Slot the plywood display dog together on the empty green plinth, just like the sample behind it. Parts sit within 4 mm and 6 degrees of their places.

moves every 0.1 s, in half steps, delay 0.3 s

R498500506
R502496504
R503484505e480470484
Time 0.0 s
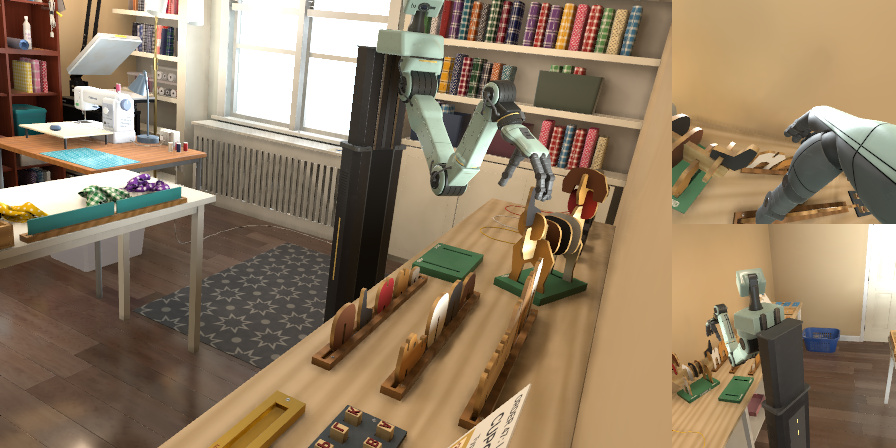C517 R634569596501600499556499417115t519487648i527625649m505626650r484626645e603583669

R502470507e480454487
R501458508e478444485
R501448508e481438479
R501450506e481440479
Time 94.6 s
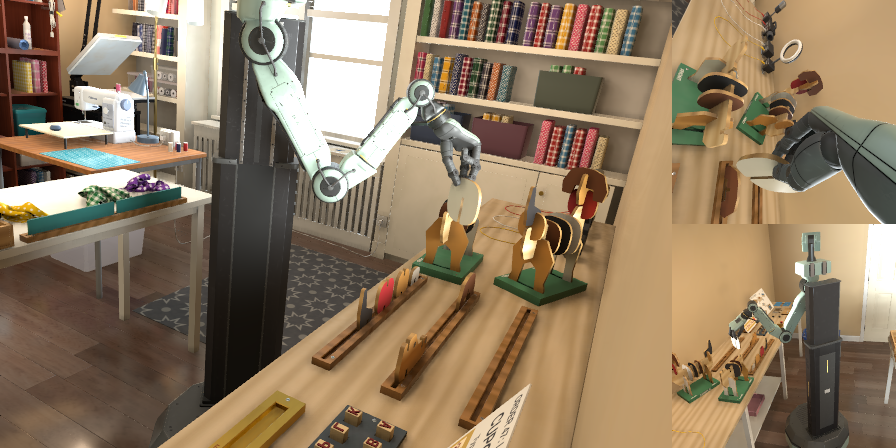C517 R596569613518591462590500543003t519543649i532564650m507566650r487552568e508582616

R522480594503470500500
R522482594500470500500
R522484597501470498500
R522484597501470498500
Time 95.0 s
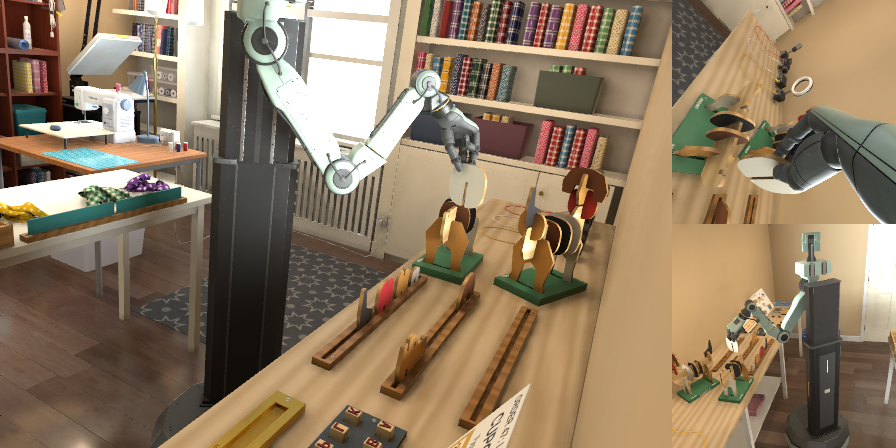C517 R601564635526591467578500563003t519543649i530564650m507565650r487552568e515577623

R522486594501470498500
R521502586501474498500
R516522572502478501500
R510534544503486500500
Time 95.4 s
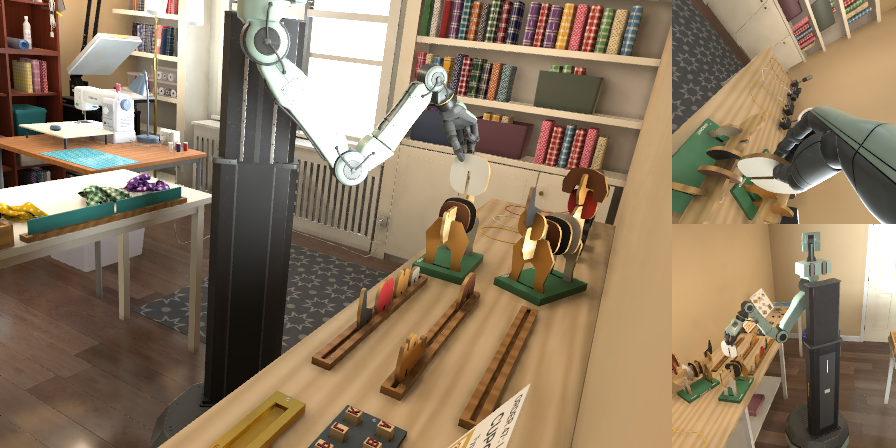C517 R606560656533591473561501579003t519543649i530564650m507565650r487552568e520571631

R505536517501494498500
R499524502501498498500
hold
hold
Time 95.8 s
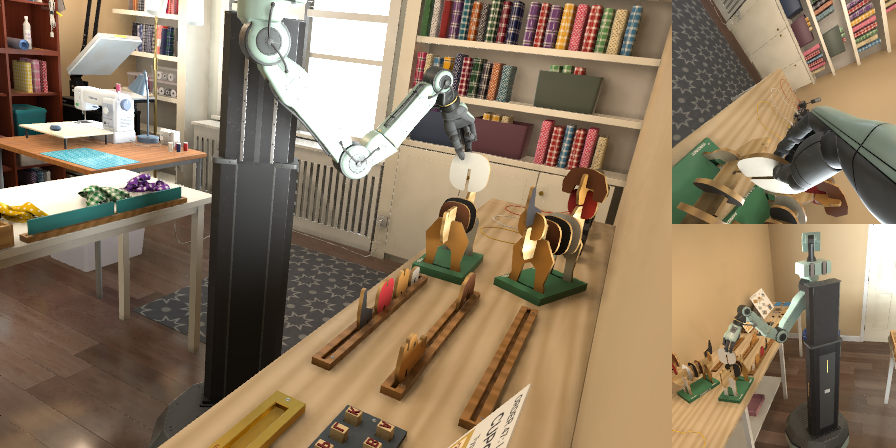C517 R609565670536591479550501587003t519543649i530564650m507565650r487552568e519571634

hold
hold
hold
hold
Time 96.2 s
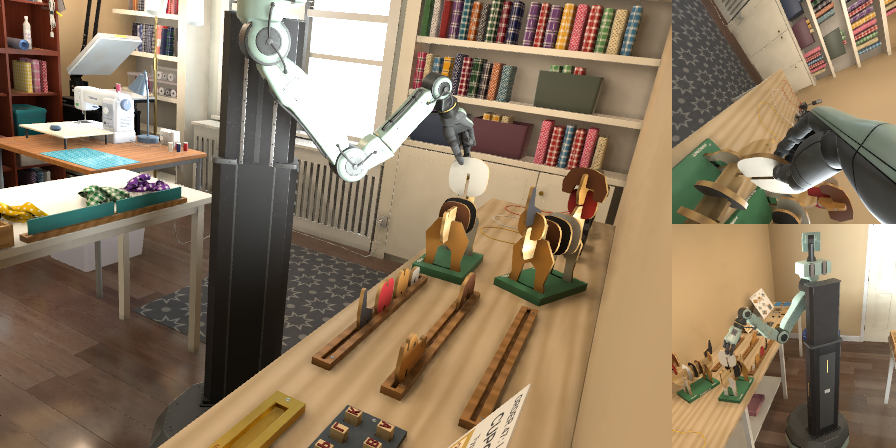C517 R609567670537591479550500587003t519543649i530564650m507565650r487552568e518572634

R498500499
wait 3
R503502500502502501500
R504508498504504501500
R504518498504504501500
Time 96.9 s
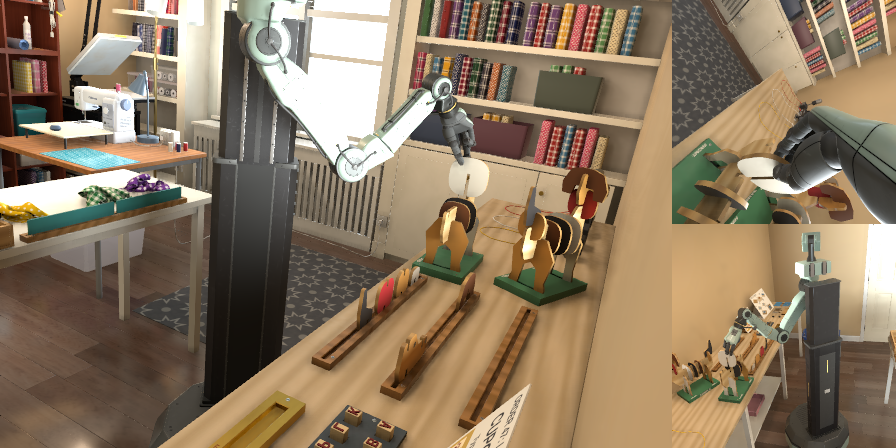C517 R609567670537591479550500587003t519543649i530564650m507565650r487552568e518572634

R501526498
R500524500
R498522499
R498528499
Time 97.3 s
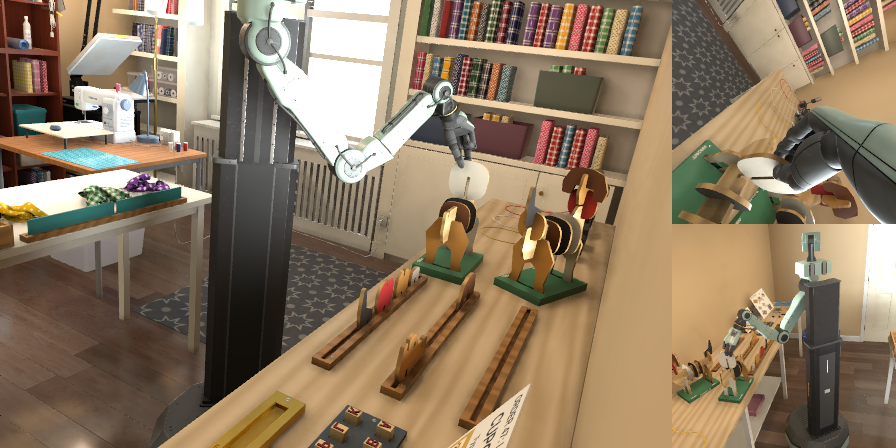C517 R610571670535592481552498586003t519543649i530564650m507565650r487552568e517574633

R500536500
R500540500
R500540500
R500540500
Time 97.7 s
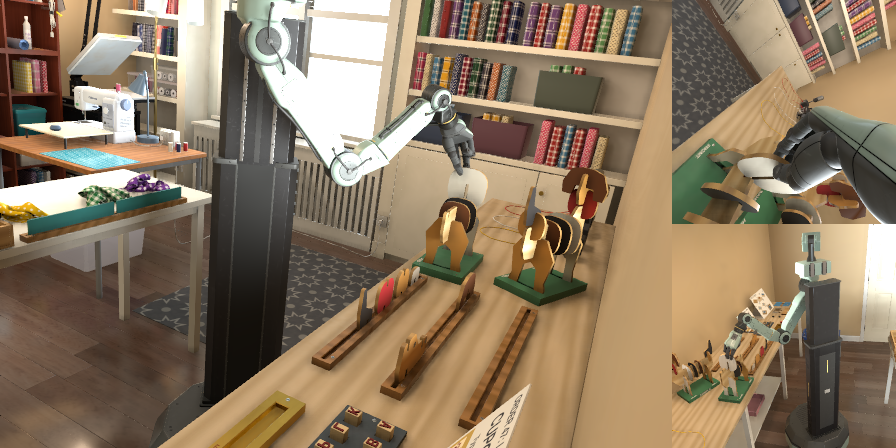C517 R610577669535592481552498586003t519543649i530564650m507565650r487552568e514576632

R498538499
R498532499
R500524500
R500524500
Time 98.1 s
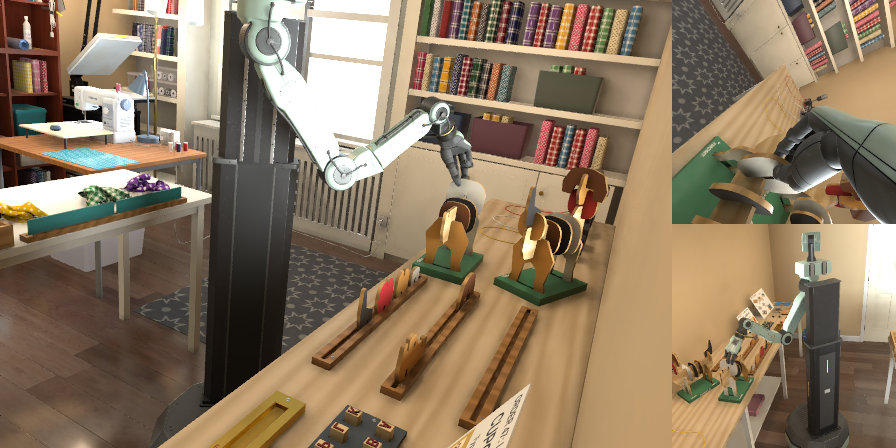C517 R610586669535592481552499586003t519543649i530564650m507565650r487552568e510579630

R500526500
R500524500
R498522499
R498520499
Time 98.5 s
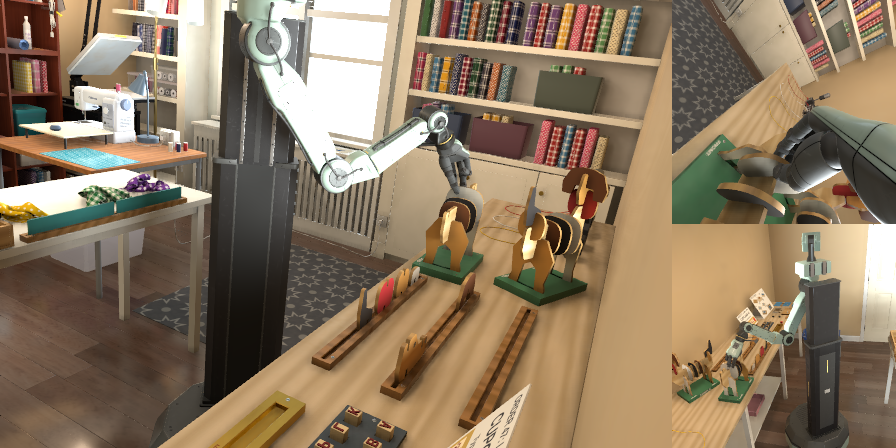C517 R610592670535592481552498586003t519543649i530564650m507565650r487552568e507581630

R500518500
R500512500
hold
hold
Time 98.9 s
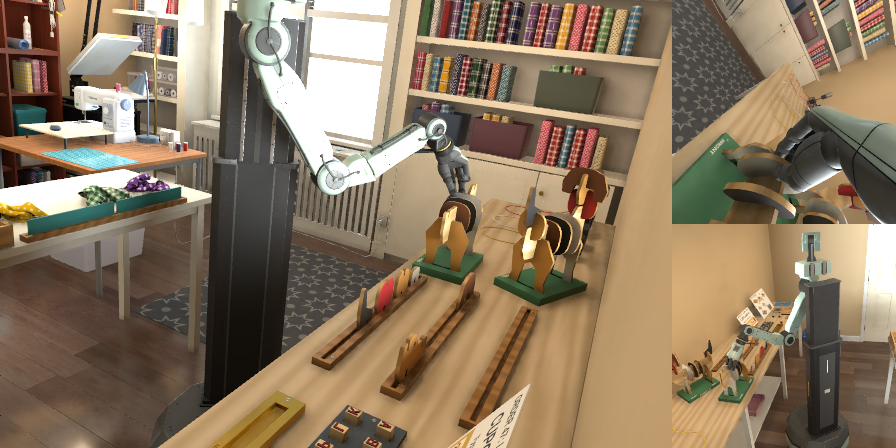C517 R610597669535592481552498586003t519543649i530564650m507565650r487552568e505582629

hold
R501502498t502513496i499492497m500494497
Rt501500500i500499500m500499500
R500500497t500499500i500501500m500501500
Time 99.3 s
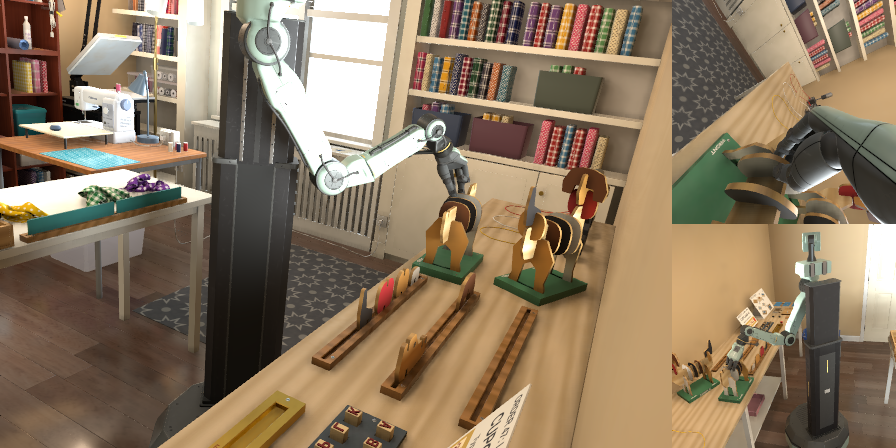C517 R610597670535591481552498586003t519543649i530564650m507565650r487552568e505582629

hold
R501500498t500500499i499501500m500501500
Rt500499500i500501500m500501500
Rt500496500i499505500m500505500r500500501
Rt500492500i500515500m500511499r500498505
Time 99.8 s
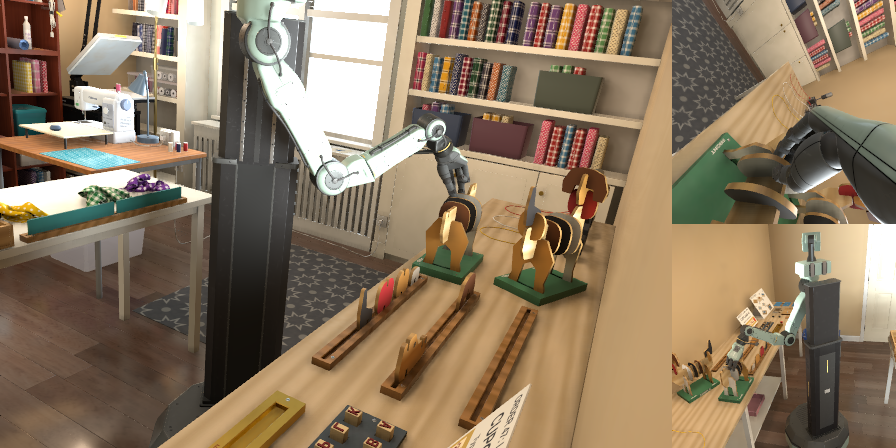C517 R610597669535592481552498586007t519541649i530566651m507567650r487552568e505582629

Rt501493500i501511499r500497508
Rt501497500m501506500r500497508
Ri501500499r500499506
R498490499i500501500m501501500r500499504
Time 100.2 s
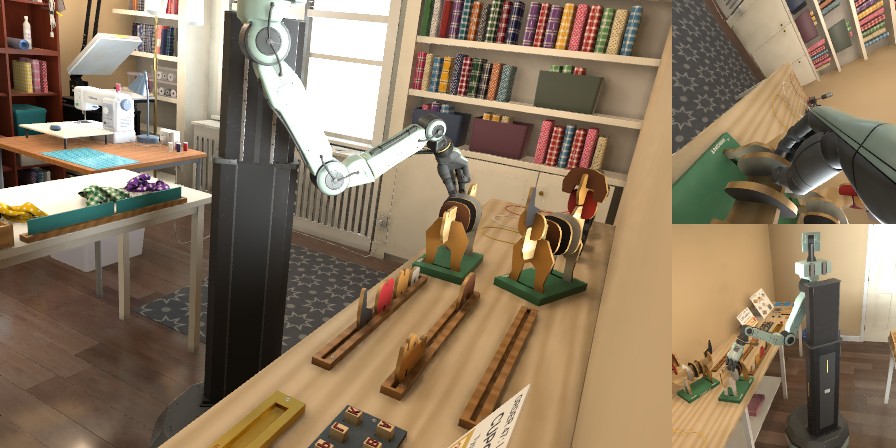C517 R610597669535592481552498586020t519535649i529575651m507574650r487551571e505582629

R498466499m500501500
R491450492500504500500i500501500
R470454476500516500500r500500501
R449470459499526502500
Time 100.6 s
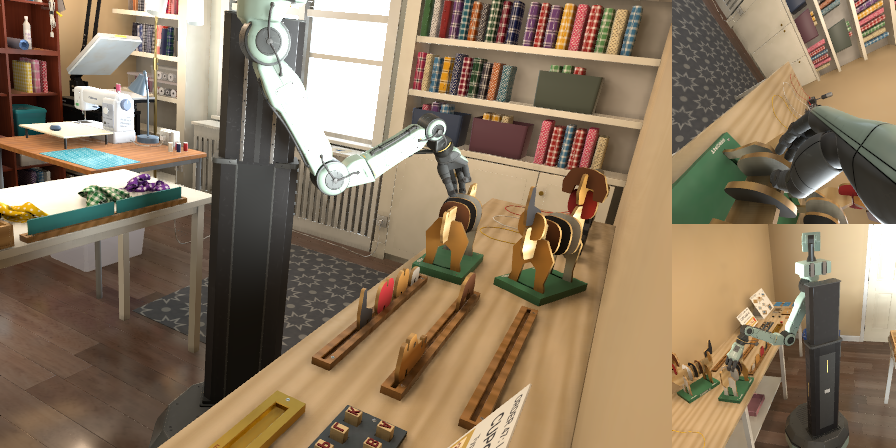C517 R610595669535592481552498586025t519534649i530578650m508578650r487548578e506582629

R435492447499534502500t500499500
R431508442500538500500
R430516441499538502500
R431518439499538502500
